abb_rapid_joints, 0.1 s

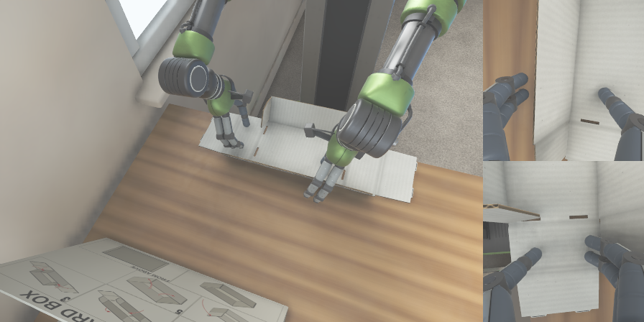R joints 1 7 63 14 -105 -11, 419 -154 28, 9 34 -94, 99 3 10, 56, tips 0 -38 145, 12 36 146, -12 35 147. L joints -13 14 55 18 -94 2, 486 61 33, 21 -28 -94, -97 2 -23, 92, tips 0 56 146, 12 -54 147, -12 -54 147. Torso joints 826. Base. Camera 871 96 704, -47 -27 -84, -36 93 -10
T_ROB_R: MoveAbsJ [1.1,6.8,62.6,14.1,-105.4,-11.4], vmax, fine, tool0;
T_ROB_R: g_MoveTo 56.0;
T_ROB_R: Set_thumb [0.0,-37.6,145.2];
T_ROB_R: Set_index [11.5,35.8,146.5];
T_ROB_R: Set_middle [-11.5,35.3,146.7];
T_ROB_L: MoveAbsJ [-12.9,14.5,54.7,17.6,-94.1,1.6], vmax, fine, tool0;
T_ROB_L: g_MoveTo 92.3;
T_ROB_L: Set_thumb [0.0,55.6,145.9];
T_ROB_L: Set_index [11.5,-53.8,146.9];
T_ROB_L: Set_middle [-11.5,-53.9,146.8];
Set_torso [826.2];
Set_base [0.0,0.0,0.0];

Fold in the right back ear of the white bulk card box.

T_ROB_R: MoveAbsJ [6.9,11.6,56.8,7.9,-103.8,-20.6], vmax, fine, tool0;
T_ROB_R: g_MoveTo 55.5;
T_ROB_R: Set_thumb [0.0,-36.9,145.0];
T_ROB_R: Set_index [11.5,36.1,146.5];
T_ROB_R: Set_middle [-11.5,35.7,146.8];
T_ROB_L: MoveAbsJ [-13.2,13.3,54.8,17.2,-91.2,1.2], vmax, fine, tool0;
T_ROB_L: g_MoveTo 98.3;
T_ROB_L: Set_thumb [0.0,60.5,146.1];
T_ROB_L: Set_index [11.5,-53.4,146.8];
T_ROB_L: Set_middle [-11.5,-53.5,146.8];
Set_torso [825.4];
